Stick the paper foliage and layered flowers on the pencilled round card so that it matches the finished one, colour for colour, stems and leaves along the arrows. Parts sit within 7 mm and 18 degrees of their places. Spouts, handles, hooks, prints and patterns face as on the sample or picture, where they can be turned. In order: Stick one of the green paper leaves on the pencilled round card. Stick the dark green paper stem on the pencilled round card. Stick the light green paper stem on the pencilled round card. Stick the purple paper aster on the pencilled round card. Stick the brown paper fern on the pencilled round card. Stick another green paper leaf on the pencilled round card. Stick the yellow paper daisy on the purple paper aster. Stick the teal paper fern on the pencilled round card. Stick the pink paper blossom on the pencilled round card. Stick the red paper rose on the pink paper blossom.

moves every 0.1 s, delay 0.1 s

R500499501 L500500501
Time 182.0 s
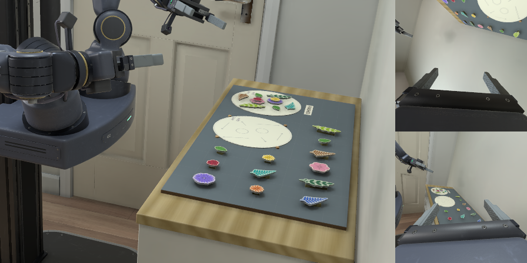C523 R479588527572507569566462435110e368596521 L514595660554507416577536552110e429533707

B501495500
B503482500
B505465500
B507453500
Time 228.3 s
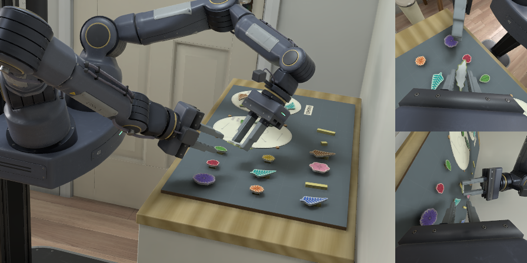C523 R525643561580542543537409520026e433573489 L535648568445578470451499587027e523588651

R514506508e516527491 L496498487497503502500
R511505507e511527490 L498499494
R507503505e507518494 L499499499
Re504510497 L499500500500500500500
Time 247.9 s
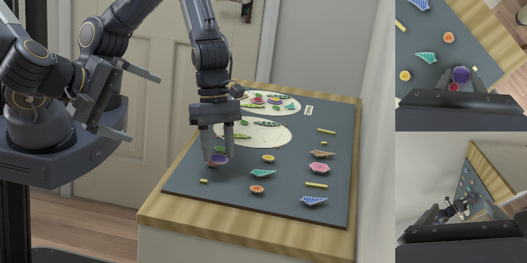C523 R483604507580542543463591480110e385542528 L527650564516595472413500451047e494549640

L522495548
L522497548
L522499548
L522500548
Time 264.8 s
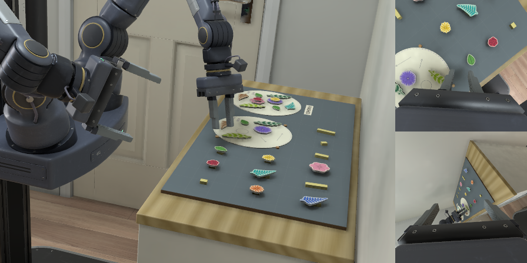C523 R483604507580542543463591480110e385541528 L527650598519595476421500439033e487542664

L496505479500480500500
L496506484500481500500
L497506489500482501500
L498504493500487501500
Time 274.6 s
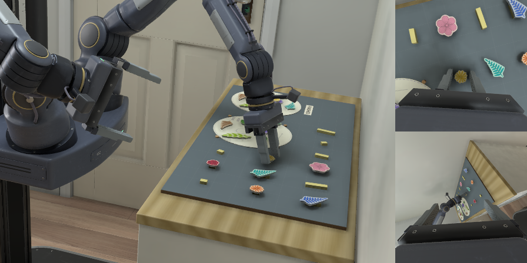C523 R483604507580542543463591480110e385542528 L557660581527594481443500418041e502557640

L499499501500500500488
hold
hold
hold
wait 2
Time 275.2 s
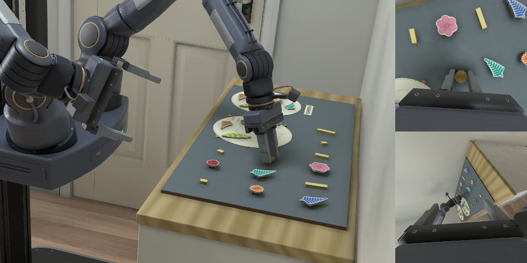C523 R483604507580542543463591480110e385542528 L557660581527594481443500418030e502556640

L500499501
L501499503
L503499505
L504498507
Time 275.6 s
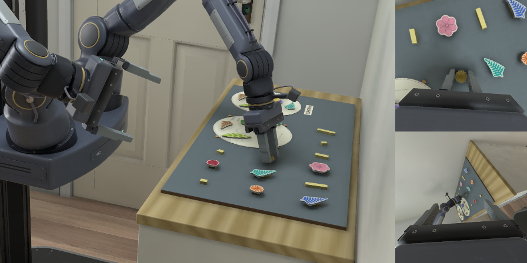C523 R483604507580542543463591480110e385542528 L558660582527594481443500418030e502557641

L503495506
L502491505
L501490504
hold
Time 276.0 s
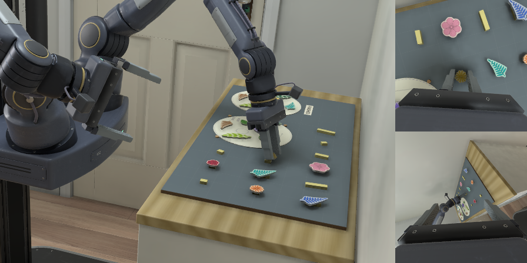C523 R483604507580542543463591480110e385542528 L559657584527594481443500418029e502555643

hold
hold
L500494503
L500489506
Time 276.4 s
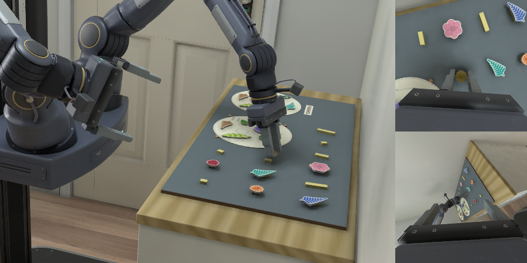C523 R483604507580542543463591480110e385542528 L559656584527594481443500418029e502555644

L499487517
L499489528
L499490541
L499492549
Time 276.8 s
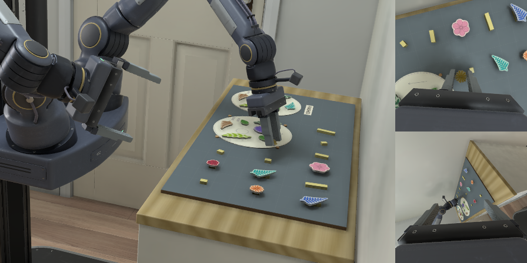C523 R483604507580542543463591480110e385542528 L559652594527594481443500418029e499551652

L499495553
L499499553500501500500
L499502552
L499505550
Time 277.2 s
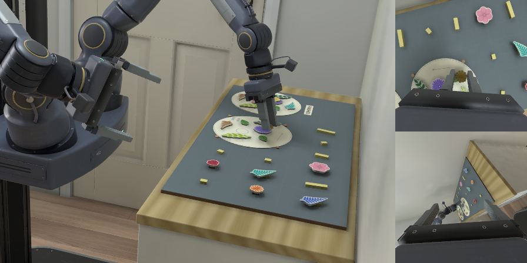C523 R483604507580542543463591480110e385542528 L558651618527594481443500418029e495548666

L499506542
L499506530
L499504517
L499503509
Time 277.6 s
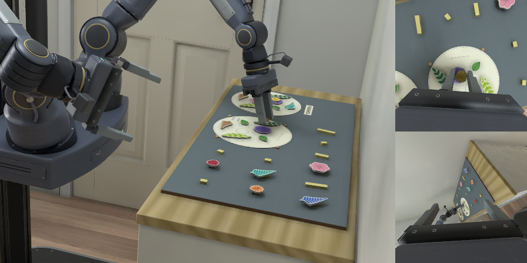C523 R483604507580542543463591480110e385542528 L558654629527594481443500418029e493548674

hold
hold
L500500500
hold
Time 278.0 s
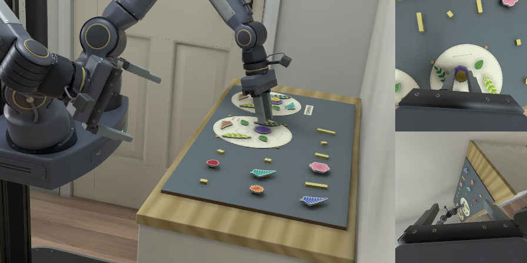C523 R483604507580542543463591480110e385542528 L558654629527594481443500418029e493548674

hold
hold
L499506501
L499512501
L499513500
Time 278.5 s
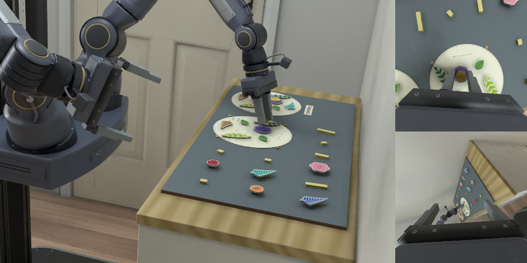C523 R483604507580542543463591480110e385542528 L558657629527594481443500418029e494549673

L499509500500500499500
L499505500
L499503501
hold
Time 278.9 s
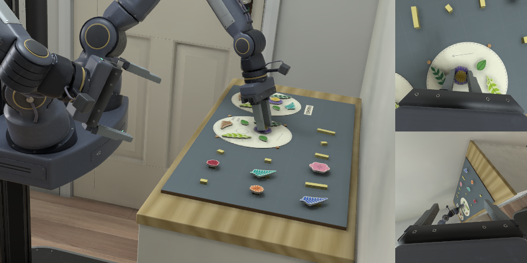C523 R483604507580542543463591480110e385542528 L558660629528594481443501418029e496550672

L500501501500500500504
hold
hold
L499499500
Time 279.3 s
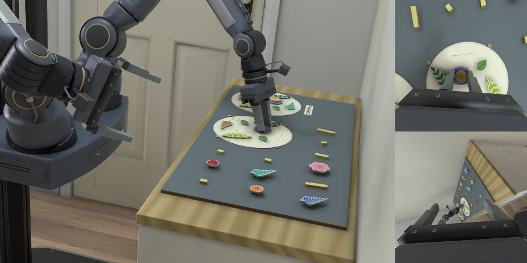C523 R483604507580542543463591480110e385542528 L558660629528594481443501418032e496550672

hold
hold
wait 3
L500498501
L500496501
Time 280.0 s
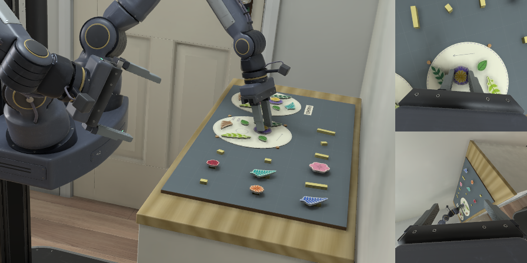C523 R483604507580542543463591480110e385542528 L558660629528594481443501418033e496550672

L499492501
L499490500500500500510
L499487499500498500500
L499485495499495500500
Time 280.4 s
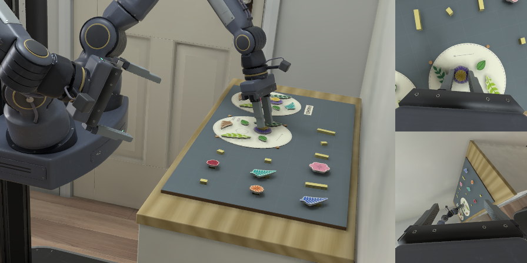C523 R483604507580542543463591480110e385542528 L558655629528594482444501417043e494548673

L497484485499491500500
L494485473500487500500
L492487459500486500500e496493466
L490489450500485500500e497495460
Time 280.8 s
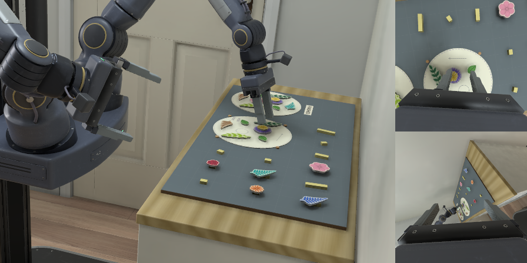C523 R483604507580542543463591480110e385542528 L556650619530594486457500410043e491545664

L489492446500485500500e497498455
L489495446500485499500e496500452
L489497446500485499500
L489499447500484500500
